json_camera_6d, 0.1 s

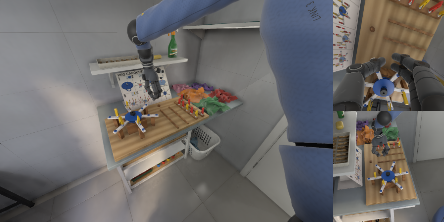R -83 -98 718, 9 80 60, 70 37 -61, 13, tips 0 -19 177, 15 18 178, -15 17 178. Base. Head -10 35. Camera 516, 0 -82 -58
{"arm": {"position": [-0.083, -0.098, 0.718], "rotation": [0.707, -0.474, 0.525, 0.702, 0.375, -0.606], "gripper": 0.013, "thumb": [0.000, -0.019, 0.177], "index": [0.015, 0.018, 0.178], "middle": [-0.015, 0.017, 0.178]}, "base": [0.000, 0.000, 0.000], "head": [-0.171, 0.610]}

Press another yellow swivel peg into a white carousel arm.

{"arm": {"position": [-0.022, -0.096, 0.737], "rotation": [0.852, -0.357, 0.383, 0.517, 0.456, -0.724], "gripper": 0.013, "thumb": [0.000, -0.019, 0.177], "index": [0.015, 0.017, 0.178], "middle": [-0.015, 0.017, 0.178]}, "base": [0.000, 0.000, 0.000], "head": [-0.169, 0.611]}
